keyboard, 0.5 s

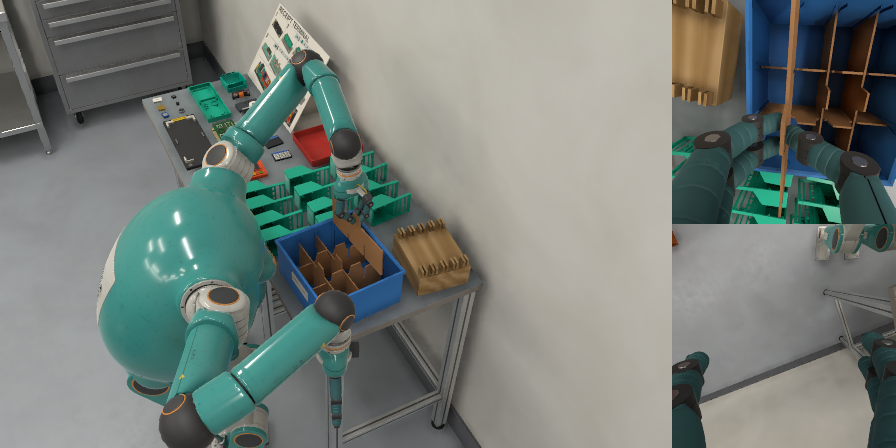R -1 1158 733, -1 100 0, -8 0 100, 126, tips 0 -75 146, 12 74 147, -12 74 147. L 52 1198 1250, 11 99 -1, -86 10 -50, 0, tips 0 7 144, 12 -6 146, -12 -6 146. Base. Camera 2201, 0 70 72, 100 0 0

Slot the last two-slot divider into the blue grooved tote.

L> d4 f26 s7 i3 j2
